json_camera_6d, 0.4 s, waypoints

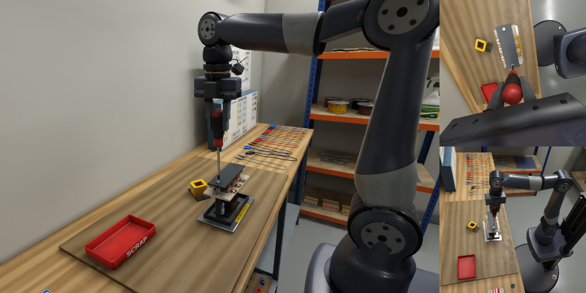R -4 -57 607, 1 93 36, 92 14 -38, 33. Base. Camera 489, -1 -93 -36
{"arm": {"position": [-0.004, -0.057, 0.607], "rotation": [0.400, -0.334, 0.853, 0.916, 0.138, -0.376], "gripper": 0.033}, "base": [0.000, 0.000, 0.000]}

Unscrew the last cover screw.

{"arm": {"position": [-0.004, -0.056, 0.605], "rotation": [0.976, -0.090, 0.196, 0.215, 0.350, -0.912], "gripper": 0.000}, "base": [0.000, 0.000, 0.000]}
